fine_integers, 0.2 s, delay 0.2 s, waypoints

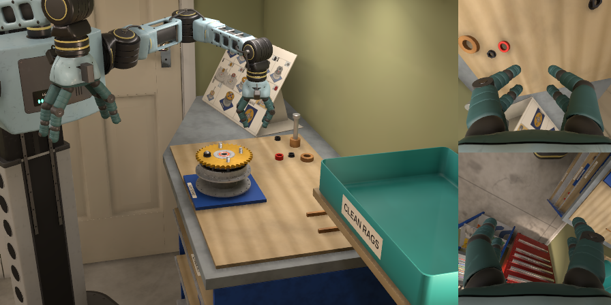R 560 -191 372, 0 0 -100, 0 100 0, 112, tips 19 -66 131, 19 66 131, -19 66 131, -19 -66 131. L 334 521 120, -2 1 -100, -71 -70 1, 40, tips 19 28 131, 19 -29 131, -19 -28 131, -19 29 131. Base. Camera 1507 -717 785, -66 63 -41, 69 72 0
56037,-19119,37193,-1,-31398,14,11170,1858,-6586,13115,1857,6571,13121,-1857,6571,13121,-1857,-6571,13121,33413,52090,12045,28983,-12113,-379,4045,1855,2810,13134,1857,-2855,13115,-1857,-2837,13107,-1857,2915,13123,0,0,0

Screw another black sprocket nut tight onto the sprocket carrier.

56016,-19101,37206,1,-31409,9,11170,1858,-6583,13116,1857,6567,13122,-1857,6567,13122,-1857,-6567,13122,30093,63247,9684,30414,-8323,-899,3953,1855,2816,13131,1857,-2813,13118,-1857,-2872,13112,-1857,2880,13117,-2,16,3
